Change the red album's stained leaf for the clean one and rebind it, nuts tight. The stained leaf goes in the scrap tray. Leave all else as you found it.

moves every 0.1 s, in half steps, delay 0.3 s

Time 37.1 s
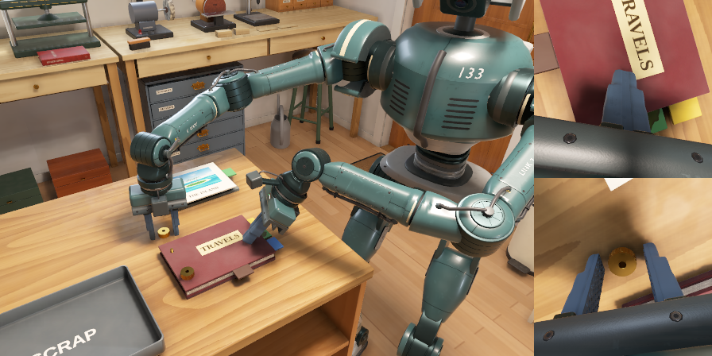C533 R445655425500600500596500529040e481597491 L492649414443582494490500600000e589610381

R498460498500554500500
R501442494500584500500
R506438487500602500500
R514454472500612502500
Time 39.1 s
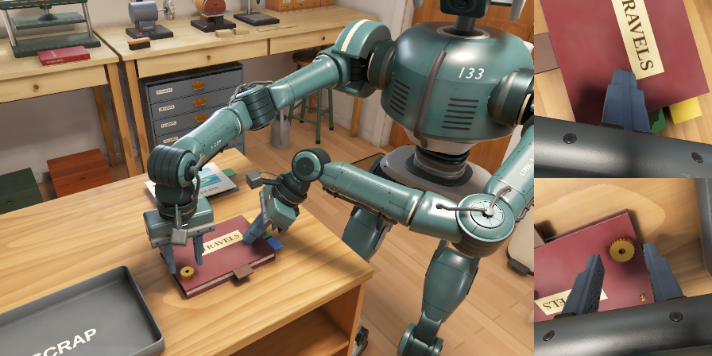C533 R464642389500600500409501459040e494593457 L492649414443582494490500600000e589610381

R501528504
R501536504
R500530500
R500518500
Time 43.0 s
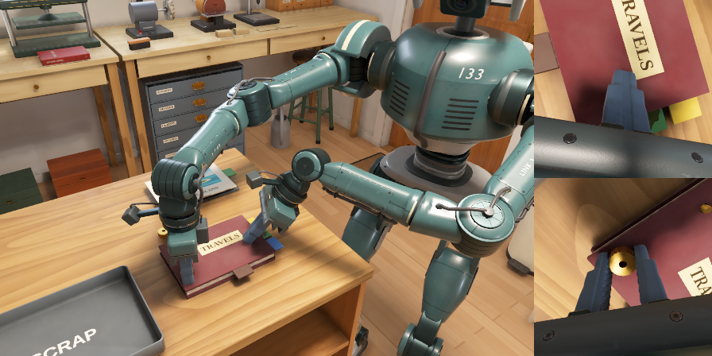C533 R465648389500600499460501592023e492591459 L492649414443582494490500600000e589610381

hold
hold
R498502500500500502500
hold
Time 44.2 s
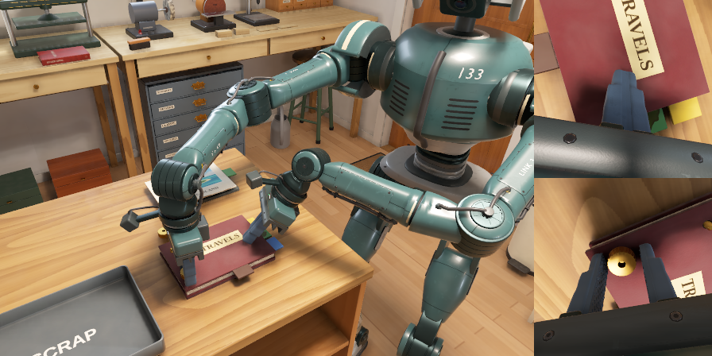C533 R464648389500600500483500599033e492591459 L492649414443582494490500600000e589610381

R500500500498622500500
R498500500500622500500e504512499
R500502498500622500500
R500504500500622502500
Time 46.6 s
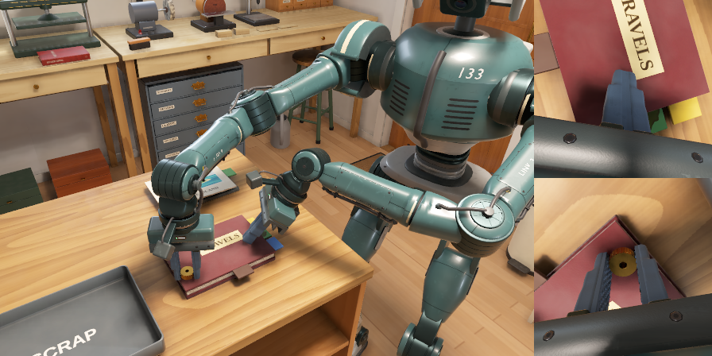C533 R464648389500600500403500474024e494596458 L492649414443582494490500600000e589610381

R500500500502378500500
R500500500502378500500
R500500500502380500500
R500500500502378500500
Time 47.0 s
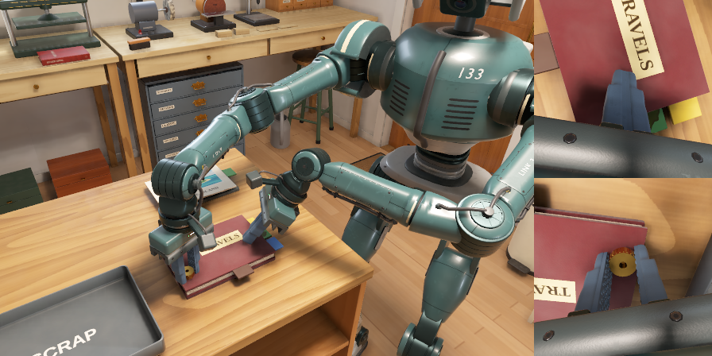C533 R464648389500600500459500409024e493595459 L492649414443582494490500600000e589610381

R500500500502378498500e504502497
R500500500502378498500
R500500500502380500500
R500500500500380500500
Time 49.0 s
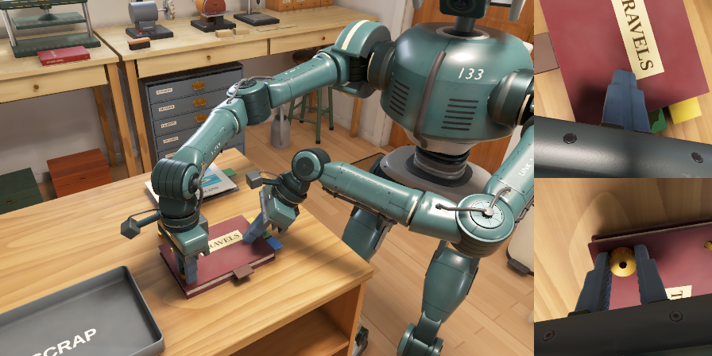C533 R464648389500600499427500568024e492591459 L492649414443582494490500600000e589610381

hold
R500502502502550500510
R500502502502598500500
R500500500500620500500
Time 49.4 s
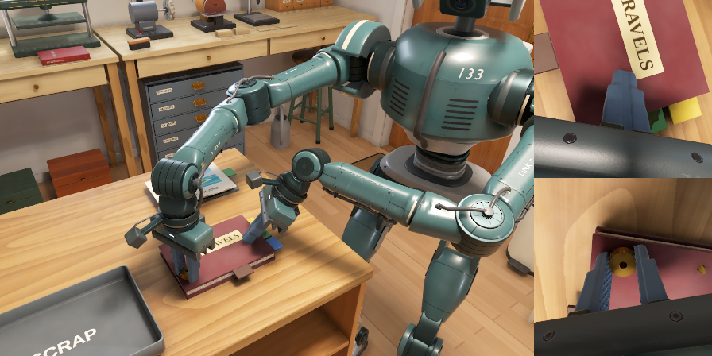C533 R464648389500600499418500558024e492591459 L492649414443582494490500600000e589610381

R500500498500622500500
R498500500500622500500
R498502500500622502500
R498502500500622502500e502510500
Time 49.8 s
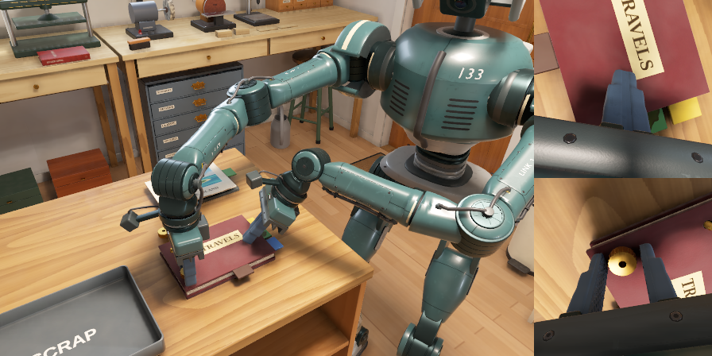C533 R464648389500600500483500599034e492591459 L492649414443582494490500600000e589610381

R500500500500620500500
R500500500500622500500
R498502500500622500500
R500502500500620502500
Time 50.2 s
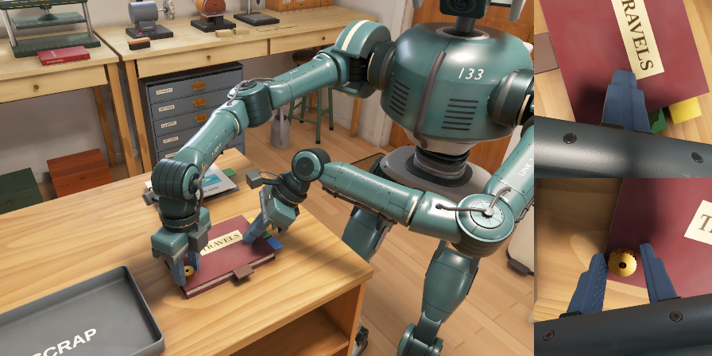C533 R465648389500600500565500576034e493592459 L492649414443582494490500600000e589610381

R500502500500620502500
R500500498498622500500
R498500498498622500500
R498500500500620500500
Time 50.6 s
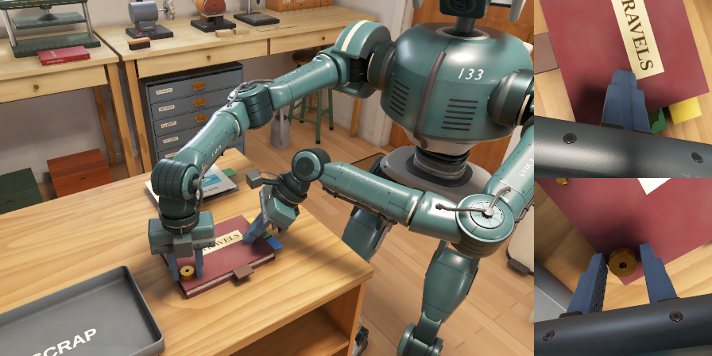C533 R465648389500600500599500486034e493593459 L492649414443582494490500600000e589610381

R500502500500622500500
R500502500500622502500
R500500500500620502500
R500500500500620500500
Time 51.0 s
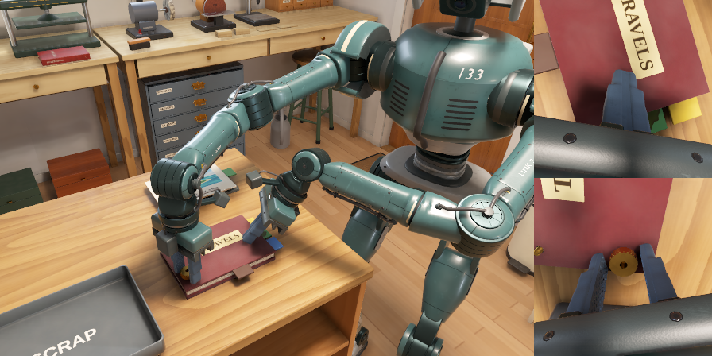C533 R464648389500600500561500421034e493594459 L492649414443582494490500600000e589610381

R498502500500622500500
R498502500500622500500e506512497
R500500498500620500500
R500500498500622500500
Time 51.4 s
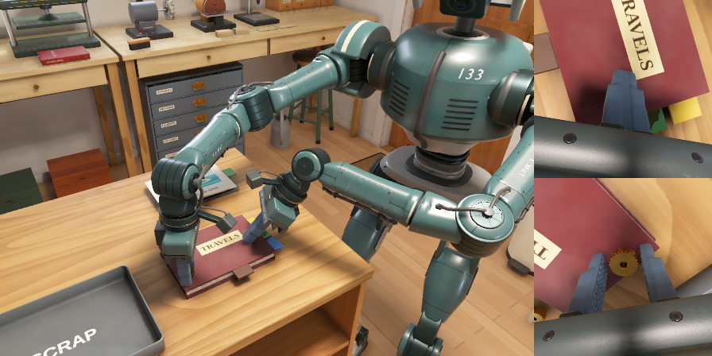C533 R464648389500600500478500403034e493595459 L492649414443582494490500600000e589610381

R500502500500622502500
R500502500500620502500
R500500500500604500479
R500500500500524500500
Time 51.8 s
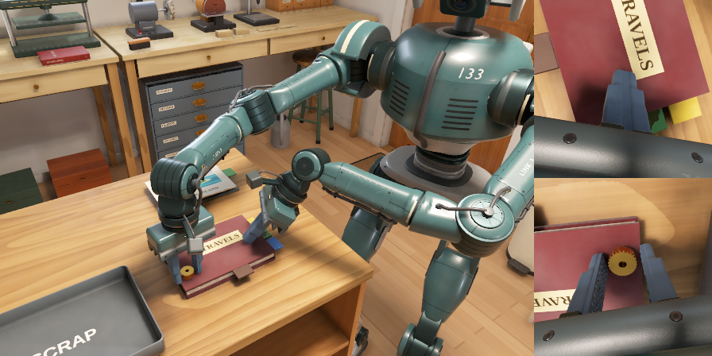C533 R464648389500600500406500466034e494596458 L492649414443582494490500600000e589610381

R500502500500434500500
R500502500500388498500
R500502498500380498500
R500502500500378498500
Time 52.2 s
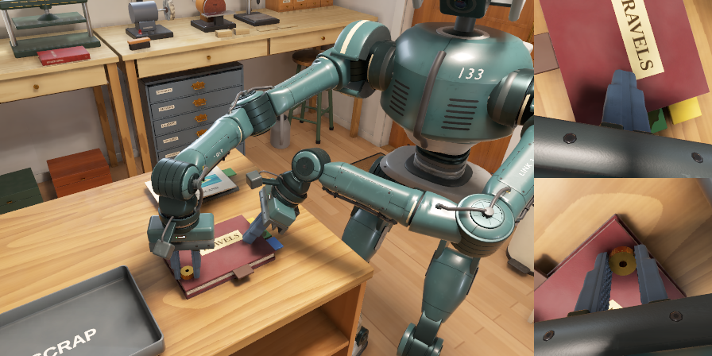C533 R464648389500600500403500474024e494597458 L492649414443582494490500600000e589610381

R500502500500378500500
R500502500502378500500
R500502500502378500500
R500502500502378500500
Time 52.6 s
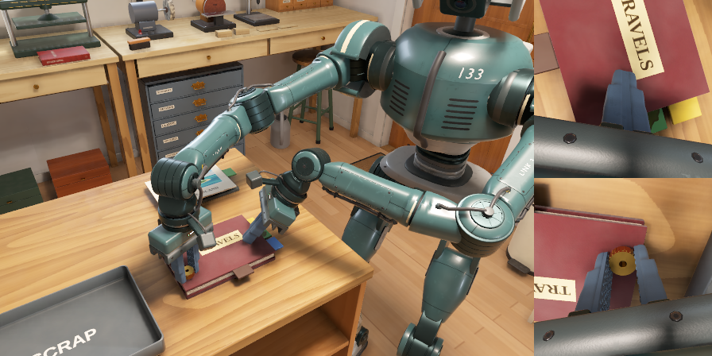C533 R464648389500600499458499409023e493595459 L492649414443582494490500600000e589610381

R500502500502378498500
R500502502502380498500
R500502502502380500500
R500502502502378500500
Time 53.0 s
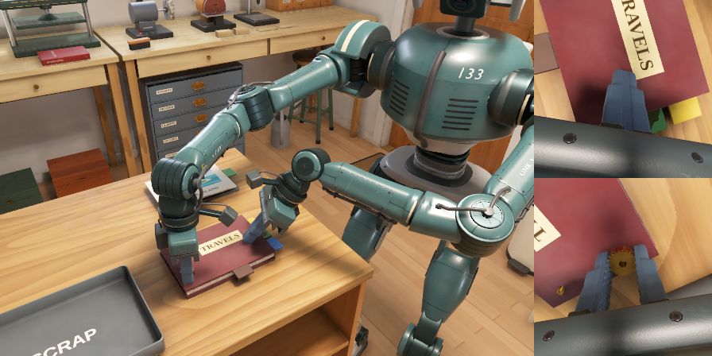C533 R464648389500600500545500410023e493594459 L492649414443582494490500600000e589610381

R500502502502378500500
R500502502502380500500
R500502502502380500500
R500502502502378500500
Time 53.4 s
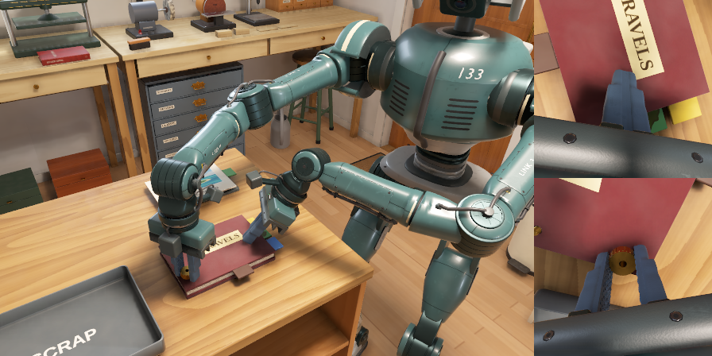C533 R464648389500600500597500478023e493593459 L492649414443582494490500600000e589610381

R498502502502378500500
R498502502502380500500
R498502502502380500500
R498502502502378500500
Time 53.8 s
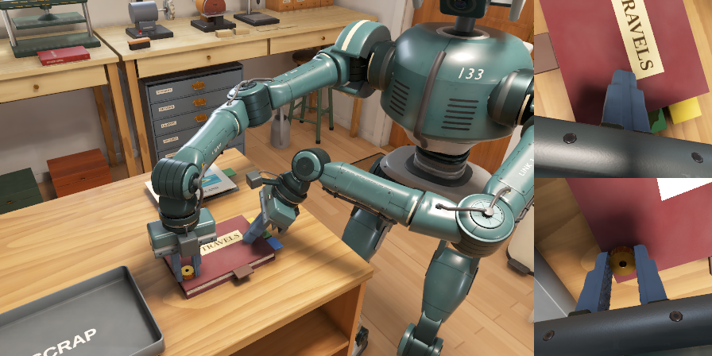C533 R465648389500600500579500561023e493592459 L492649414443582494490500600000e589610381

R498502502502380500500
R498502500502378500500
R498502500502378500500e503506494
R498502500502378500500
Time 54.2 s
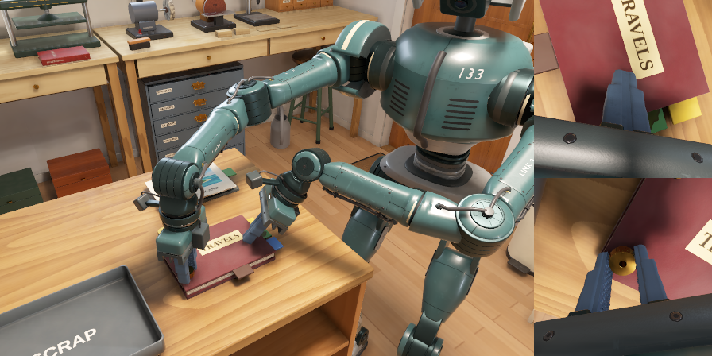C533 R465648389500600499504501600023e492591459 L492649414443582494490500600000e589610381

R498502500502388500500
R498502500502428500500
R498502500502472500500
hold
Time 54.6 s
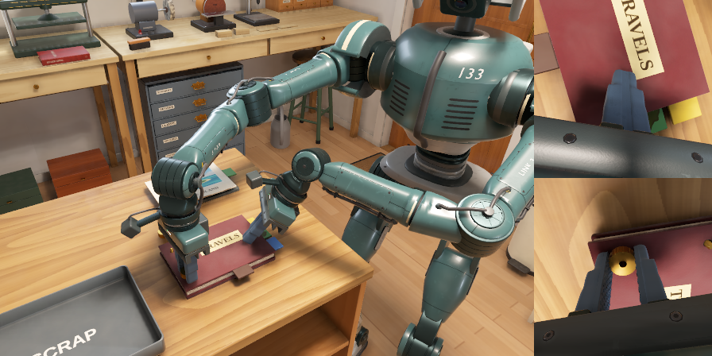C533 R465648389500600499426500568023e492591459 L492649414443582494490500600000e589610381

hold
R498502500500550500510
R498502500500598502500
R500502498500620500500
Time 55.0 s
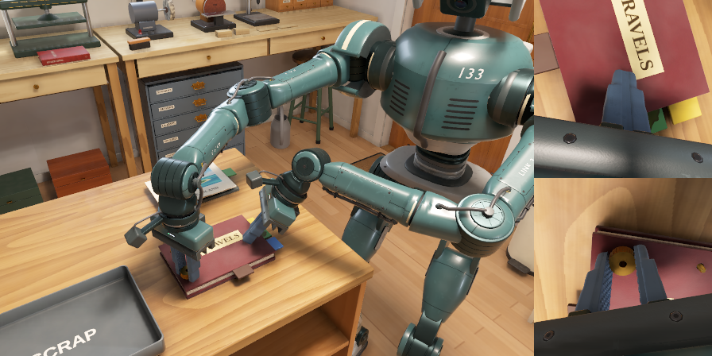C533 R465648389500600500419500558023e492591459 L492649414443582494490500600000e589610381

R502500498500620500500
R500500500500620500500
R500500500500622500500
R500502500500622500500
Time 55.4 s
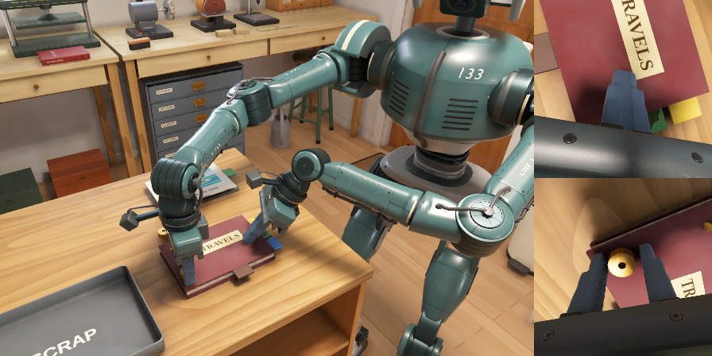C533 R464648389500600500483500599033e493592459 L492649414443582494490500600000e589610381

R500502500500622500500
R500502500500622502500
R500500500500620502500
R500500498500622500500
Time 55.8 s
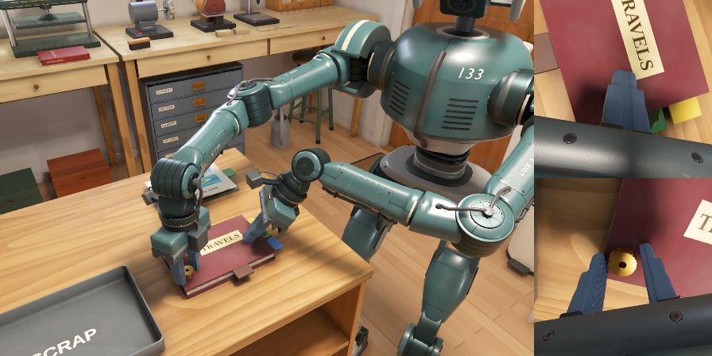C533 R464648389500600500566500575033e493592459 L492649414443582494490500600000e589610381

R498500498500620500500
R498502500500622500500
R500502500498622502500
R500502500500622502500
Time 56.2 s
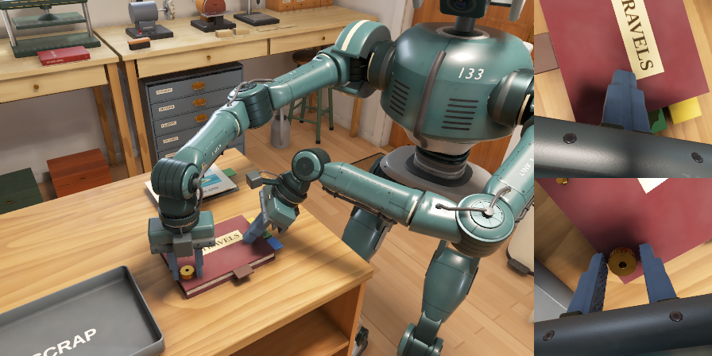C533 R464648389500600500600500498033e493593458 L492649414443582494490500600000e589610381

R498500500500622500500
R500500498500622500500
R500500500500622500500
R500502500500620502500e504514499
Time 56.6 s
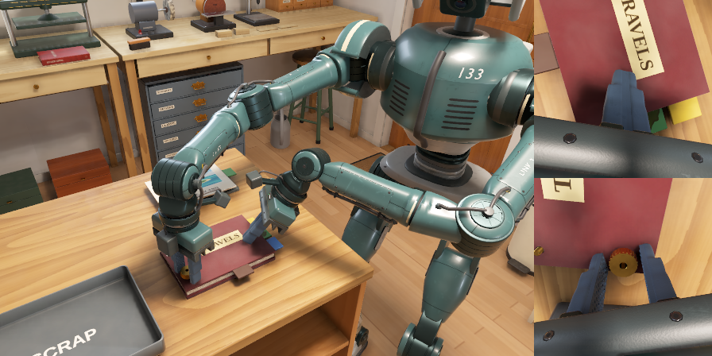C533 R464648389500600500561500421033e493593458 L492649414443582494490500600000e589610381

R498502500500620502500
R500502500500622500500
R500500498498622500500
R500500500500620500500
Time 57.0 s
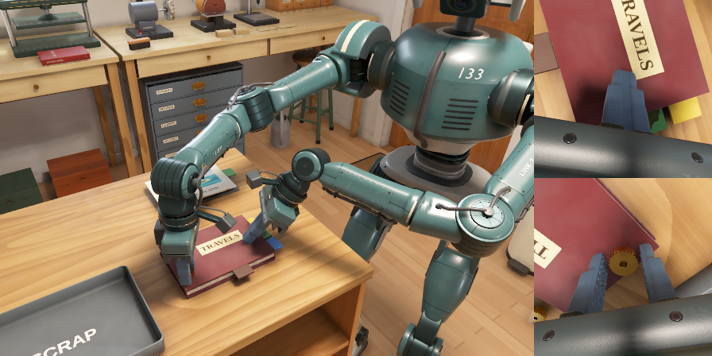C533 R464648389500600500478500402033e494596458 L492649414443582494490500600000e589610381

R500500500500620500500
R500502500500622500500
R500502500500606500480
R498500498500522500500
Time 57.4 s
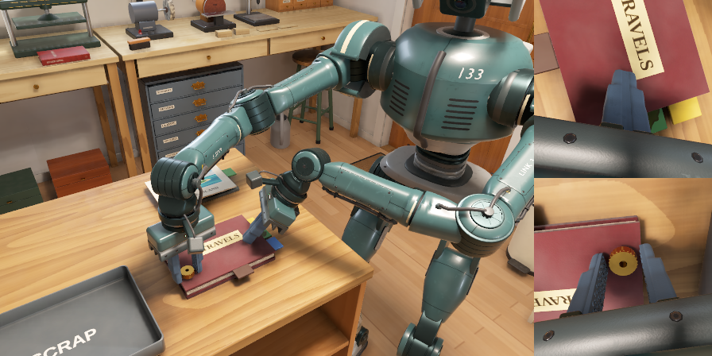C533 R464648389500600500411500455033e494596458 L492649414443582494490500600000e589610381

R500500498500434500500
R500500498500388500500
R500500500500378500500
R500500500500378500500
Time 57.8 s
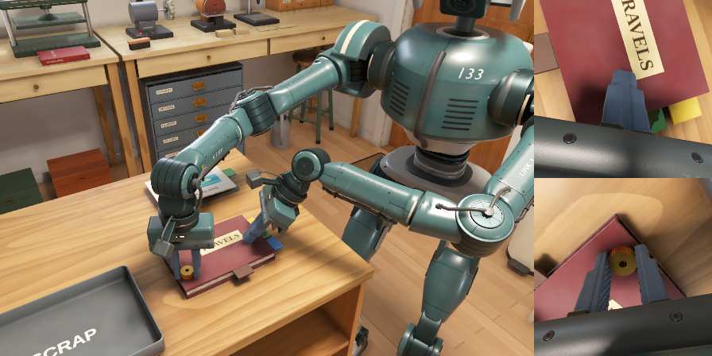C533 R464648389500600500403500474024e494597458 L492649414443582494490500600000e589610381

R500500500502380500500
R500500500502380500500
R500500500502378500500
R500500500502378498500
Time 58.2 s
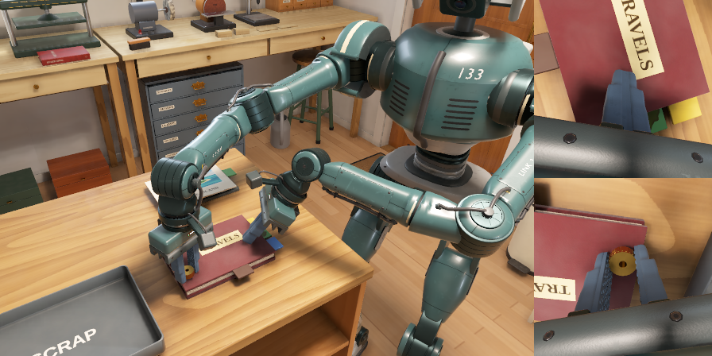C533 R464648389500600500469500405024e493595459 L492649414443582494490500600000e589610381

R500500500502380498500
R500500500502380500500
R500500502500378500500
R500500502502378500500
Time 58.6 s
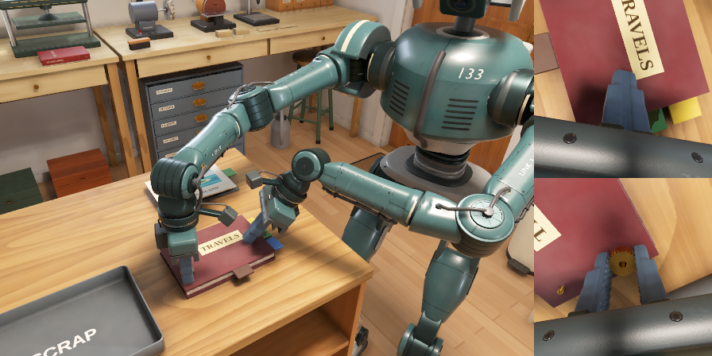C533 R464648389500600500544500410024e493594458 L492649414443582494490500600000e589610381

R500500502502378500500
R500500502502380500500
R500500502502378500500
R500500502502378500500
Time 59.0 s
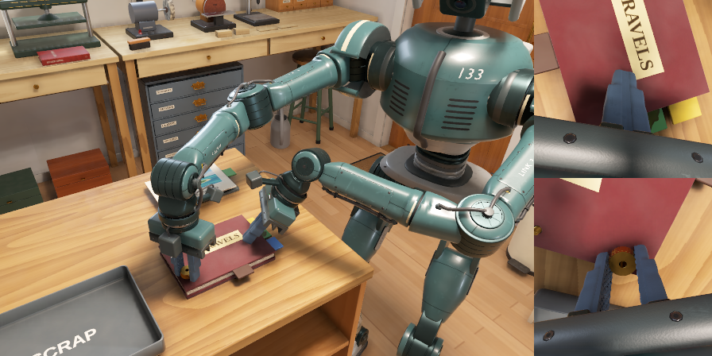C533 R464648389500600500597500477024e493593459 L492649414443582494490500600000e589610381

R498500502502378500500
R498500502502380498500
R498500502502380500500
R498500502502378500500
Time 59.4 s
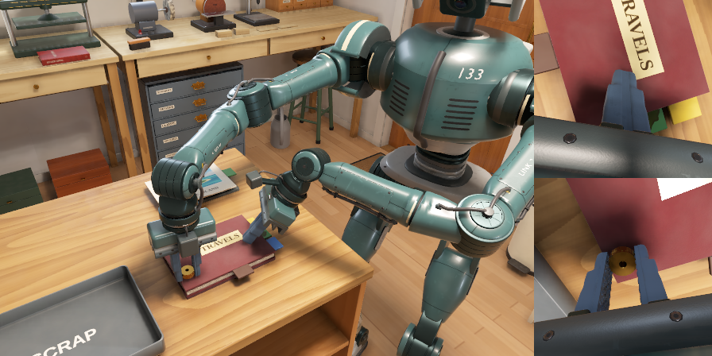C533 R465648389500600500572500569024e492592459 L492649414443582494490500600000e589610381

R498500502502378500500
R498500500502378500500
R498500500502378500500
R498500500502380500500
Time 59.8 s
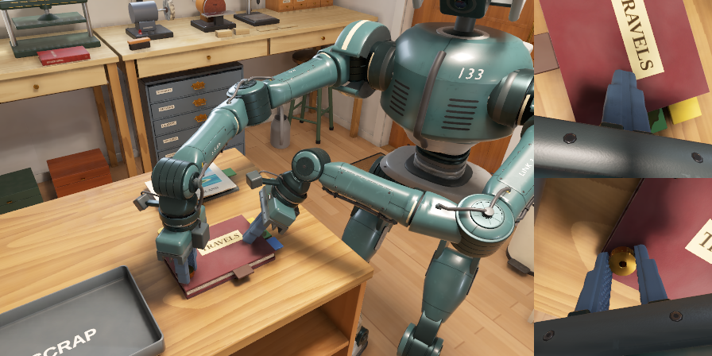C533 R465648389500600499504501600024e492591459 L492649414443582494490500600000e589610381

R498500500502388500500
R498500500502428500500
hold
R498500500500496500500
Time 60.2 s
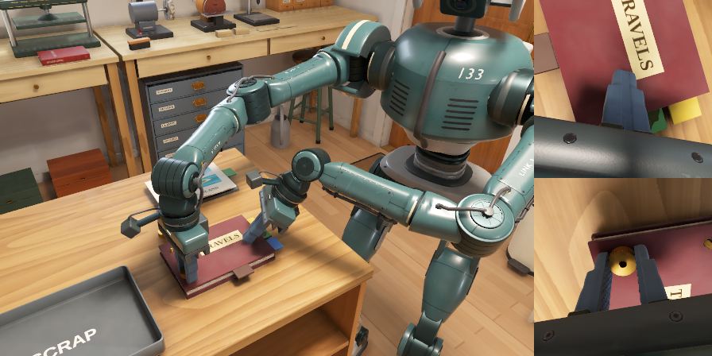C533 R465648389500600500426500568024e492590459 L492649414443582494490500600000e589610381

hold
hold
R498500500500548502510e501510496
R498500500500598502500
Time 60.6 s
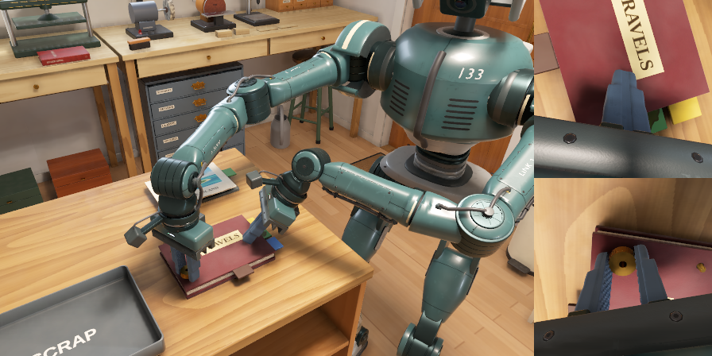C533 R465648389500600500419500558024e492590459 L492649414443582494490500600000e589610381

R500500500500620500500
R502502498500620500500
R500502498500622500500
R500502500500622500500
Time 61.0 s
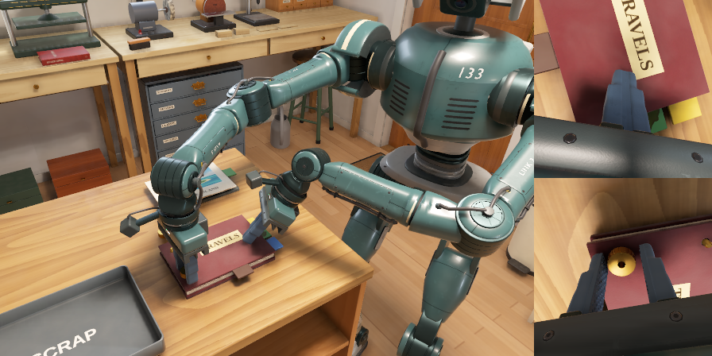C533 R464647389500600500462500593034e492591459 L492649414443582494490500600000e589610381

R500502500500622500500
R500502500500620502500
R500500500500620502500
R498500500500622500500
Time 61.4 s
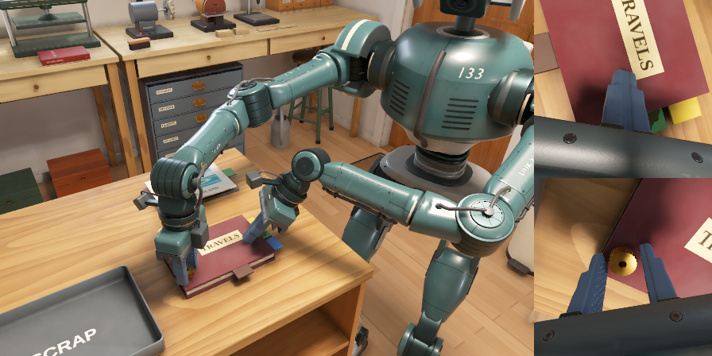C533 R464648389500600500548500588034e493592459 L492649414443582494490500600000e589610381

R498502500498622500500
R500502498500620500500
R500500500500620502500
R500500498500620502500
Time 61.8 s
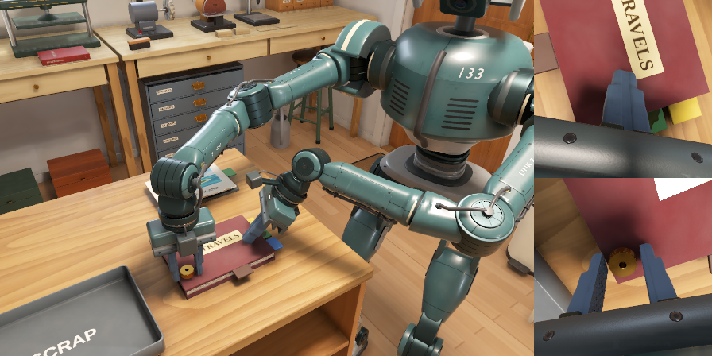C533 R464648389500600500598500519034e493593459 L492649414443582494490500600000e589610381

R498500500500622500500
R500500500498622500500
R500502500500622502500
R498502500500620500500
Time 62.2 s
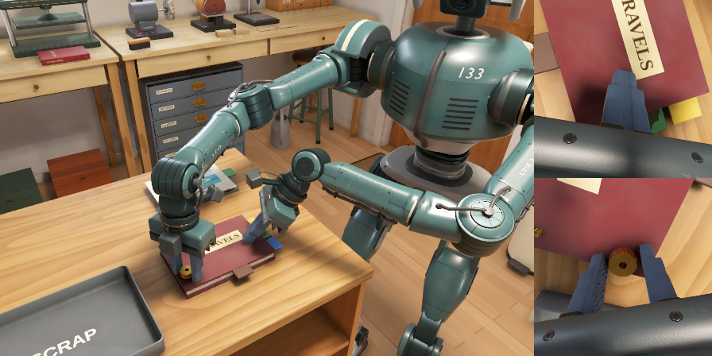C533 R464647389500600500577500437034e493593458 L492649414443582494490500600000e589610381

R500500498500620500500
R500500500500620500500
R500502500500622500500
R498502500500622502500
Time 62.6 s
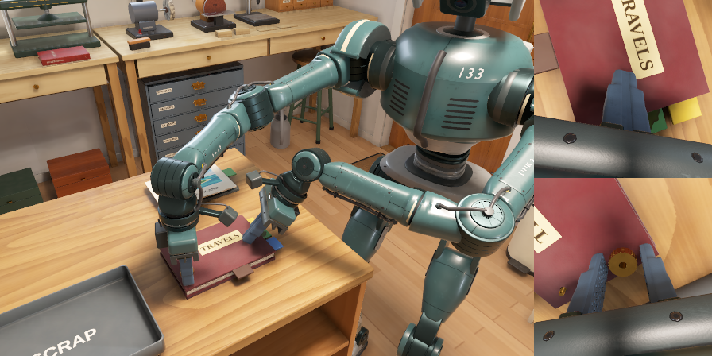C533 R464647389500600500500500400034e493594459 L492649414443582494490500600000e589610381

R500500500500620502500e504512497
R502500498500622500500
R500502498498622500500
R500502500500604500479
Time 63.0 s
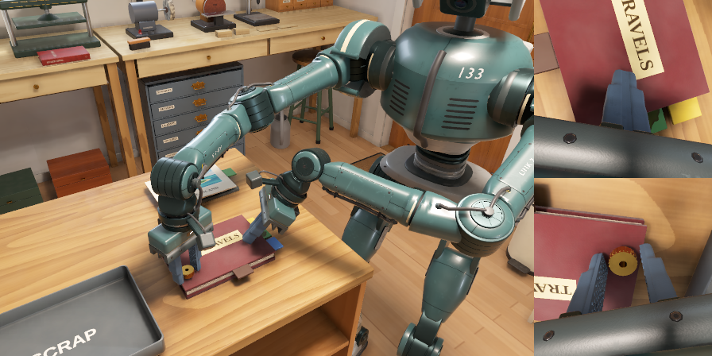C533 R464647389500600500423500436034e494596458 L492649414443582494490500600000e589610381

R498500500500522500500
R500500500500434500500
R500500500500388500500
R500500500502380500500
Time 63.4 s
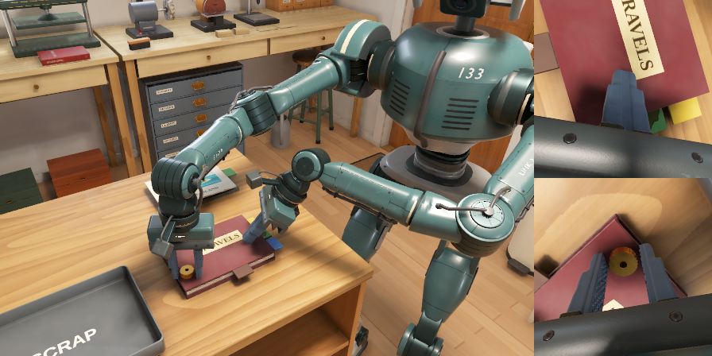C533 R464648389500600500401500484024e494597458 L492649414443582494490500600000e589610381

R500500500502378498500
R500500500500378498500
R500500500500378498500
R500500500502378500500
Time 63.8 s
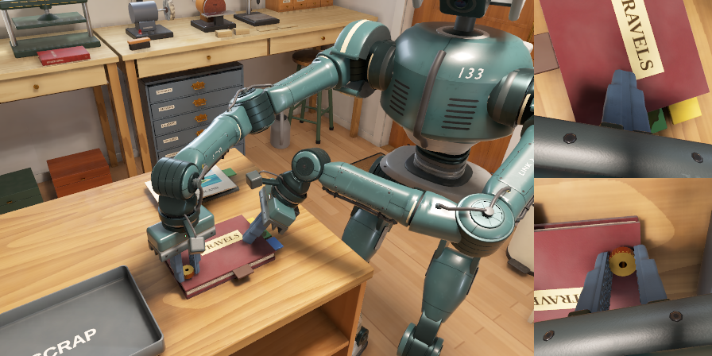C533 R464648389500600500449500414023e494595458 L492649414443582494490500600000e589610381

R500500500502380500500
R500500500502378500500
R500500500502378498500
R500500500502380500500
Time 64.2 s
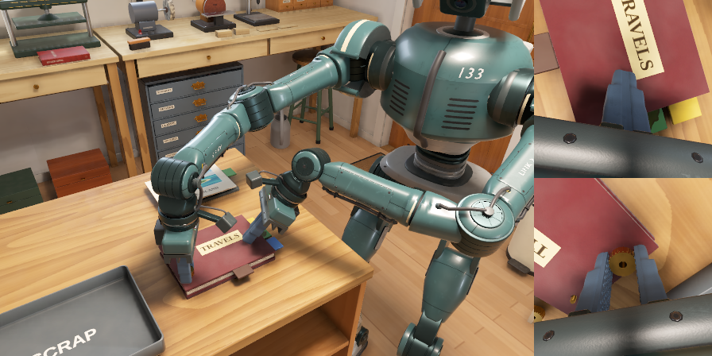C533 R464648389500600500524500403023e493594459 L492649414443582494490500600000e589610381

R500500500502380500500
R500500500502378500500
R500500500500378500500
R500500500500378500500
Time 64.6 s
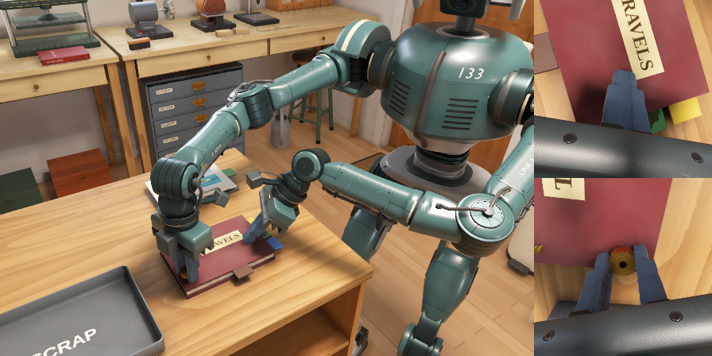C533 R464647389500600500590500456023e493593459 L492649414443582494490500600000e589610381

R500500500502380500500
R500500500502378500500
R500500500502380500500
R498500500500380498500
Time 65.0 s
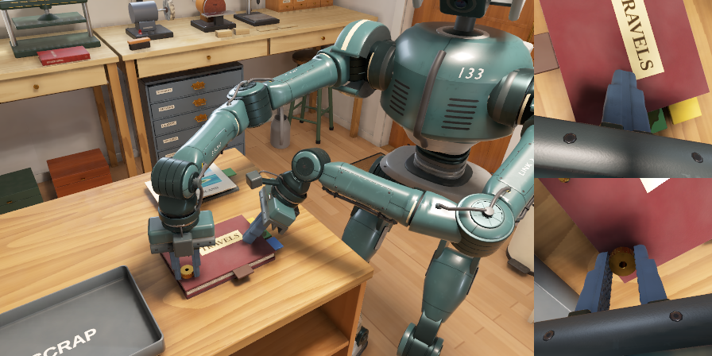C533 R464647389500600500591500542023e493592459 L492649414443582494490500600000e589610381

R498500500500378498500
R498500500500378498500
R500500500500380500500
R500500500500378500500
